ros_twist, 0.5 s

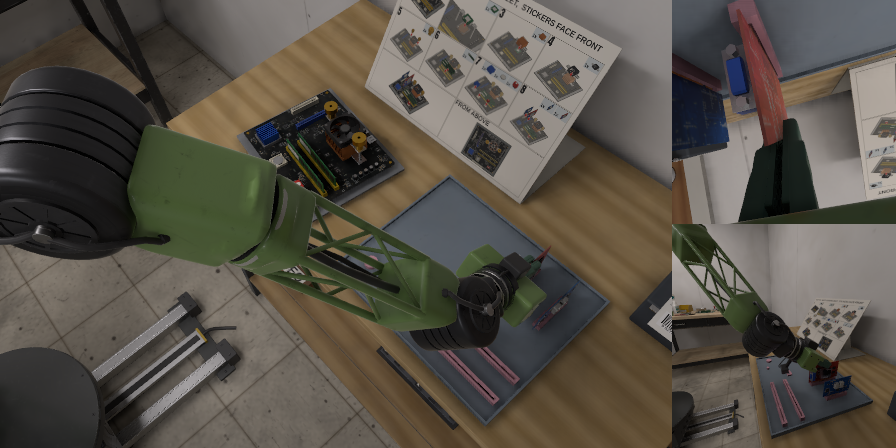R 1218 -178 72, 75 39 -53, -44 90 3, 2. Base. Camera 880 -512 850, 6 53 -84, 97 -23 -8

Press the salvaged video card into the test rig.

twist: {linear: {x: 0.000, y: 0.000, z: 0.019}, angular: {x: 0.00, y: 0.00, z: 0.00}}
gripper: {position: 0.001}
cmd_vel: {linear: {x: 0.000, y: 0.000}, angular: {z: 0.000}}
